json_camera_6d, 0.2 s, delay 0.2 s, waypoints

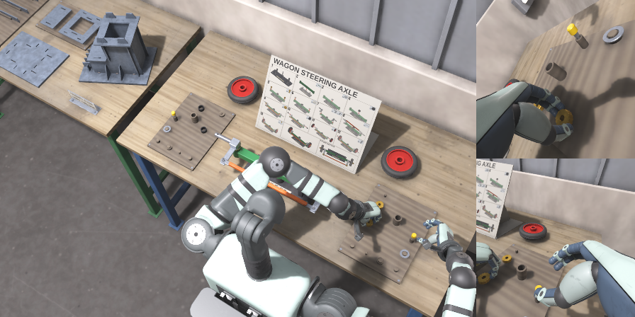R 566 226 1673, -44 10 89, 56 -74 36, 40, tips 13 13 104, 20 66 105, 6 66 105, -8 34 55. L 436 211 1832, 11 51 85, -89 43 -14, 21, tips 13 -22 104, 20 -56 105, 5 -56 105, -8 -34 52. Base. Camera 1743, -11 -50 -86
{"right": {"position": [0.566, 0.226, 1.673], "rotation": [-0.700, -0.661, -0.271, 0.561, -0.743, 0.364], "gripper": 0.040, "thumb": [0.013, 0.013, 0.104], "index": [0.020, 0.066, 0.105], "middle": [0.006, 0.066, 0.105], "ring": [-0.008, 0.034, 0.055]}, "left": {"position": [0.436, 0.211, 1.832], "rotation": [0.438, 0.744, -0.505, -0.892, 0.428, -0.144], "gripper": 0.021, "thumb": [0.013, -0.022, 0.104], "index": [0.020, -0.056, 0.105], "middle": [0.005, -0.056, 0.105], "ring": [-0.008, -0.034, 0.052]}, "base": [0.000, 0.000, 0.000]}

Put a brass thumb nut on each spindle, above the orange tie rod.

{"right": {"position": [0.566, 0.226, 1.673], "rotation": [-0.702, -0.660, -0.267, 0.560, -0.743, 0.365], "gripper": 0.040, "thumb": [0.013, 0.013, 0.104], "index": [0.020, 0.066, 0.105], "middle": [0.006, 0.066, 0.105], "ring": [-0.008, 0.033, 0.055]}, "left": {"position": [0.431, 0.186, 1.791], "rotation": [0.435, 0.745, -0.505, -0.893, 0.427, -0.141], "gripper": 0.006, "thumb": [0.013, -0.035, 0.101], "index": [0.019, -0.050, 0.104], "middle": [0.005, -0.050, 0.103], "ring": [-0.008, -0.035, 0.048]}, "base": [0.000, 0.000, 0.000]}
